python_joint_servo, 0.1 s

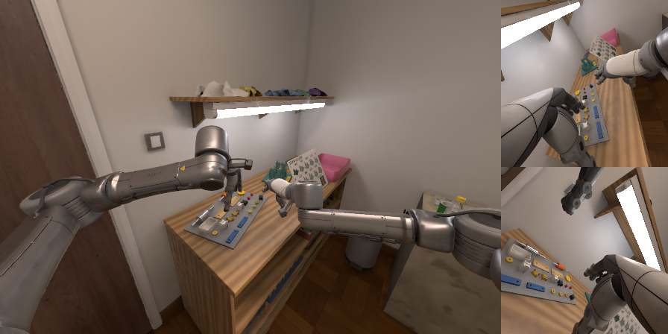R joints 81 43 -85 98 21 -40 64, 773 18 251, 49 9 -86, 64 64 43, 104, tips 9 -10 133, 25 112 135, 6 113 135, -11 113 131. L joints 76 57 -52 123 62 -96 77, 633 152 338, 0 0 -100, -100 0 0, 104, tips 9 10 133, 25 -112 135, 6 -113 135, -11 -113 131. Torso joints 715. Base. Head 9 22. Camera 149 16 651, 91 15 -38, 16 -99 0
right.servo_j([1.410, 0.749, -1.475, 1.716, 0.359, -0.705, 1.123])
right.gripper.move(0.104)
right.move_thumb(0.009, -0.010, 0.133)
right.move_index(0.025, 0.112, 0.135)
right.move_middle(0.006, 0.113, 0.135)
right.move_ring(-0.011, 0.113, 0.131)
left.servo_j([1.321, 0.991, -0.912, 2.155, 1.082, -1.674, 1.338])
left.gripper.move(0.104)
left.move_thumb(0.009, 0.010, 0.133)
left.move_index(0.025, -0.112, 0.135)
left.move_middle(0.006, -0.113, 0.135)
left.move_ring(-0.011, -0.113, 0.131)
torso.move(0.715)
base.move(0.000, 0.000, 0.000)
head.move(0.161, 0.382)

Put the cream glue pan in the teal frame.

right.servo_j([1.458, 0.712, -1.525, 1.716, 0.577, -0.929, 1.351])
right.move_middle(0.007, 0.113, 0.135)
